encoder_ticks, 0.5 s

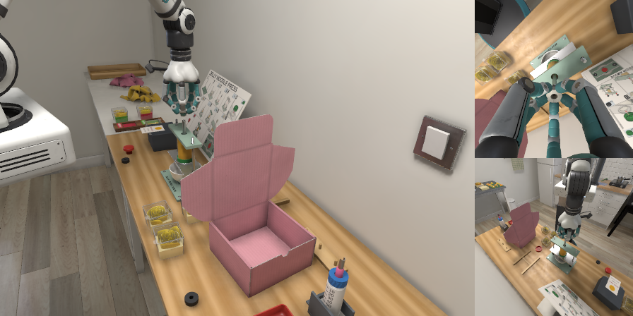R joints -14 29 107 0 45 31, 559 124 266, -1 0 -100, 95 -30 -1, 22, tips 0 -19 145, 17 -6 145, 11 16 145, -11 15 145, -17 -5 146. Torso joints 822. Base. Camera 1 -688 606, 62 63 -46, 72 -69 3
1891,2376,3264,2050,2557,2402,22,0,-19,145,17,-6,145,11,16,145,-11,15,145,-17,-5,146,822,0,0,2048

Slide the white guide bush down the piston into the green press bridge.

1891,2400,3267,2050,2530,2401,6,0,-6,138,2,-1,136,3,1,135,-4,1,137,-3,1,137,822,0,0,2048
